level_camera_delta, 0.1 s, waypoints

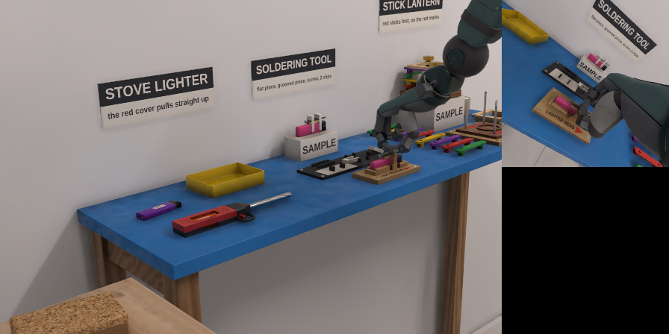R 252 354 1223, -15 99 -2, -60 -7 80, 0, tips 18 37 106, 19 51 108, 6 44 65. Base. Camera 391, -1 29 96, 100 4 0

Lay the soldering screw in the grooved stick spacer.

R500502499500499500500t500504498i500496498m500500501 B500500500
